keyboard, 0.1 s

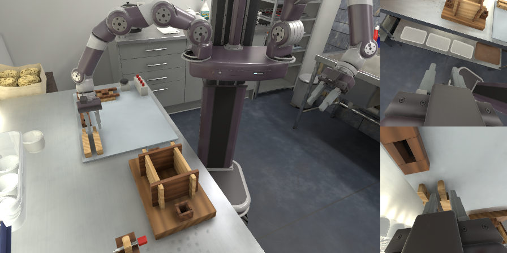R -396 627 853, 15 93 -34, 91 0 42, 32. L 451 400 718, -57 75 -34, -51 0 86, 36. Base. Camera 673, 2 58 81, 100 -4 0

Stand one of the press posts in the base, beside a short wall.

R> f5 s1
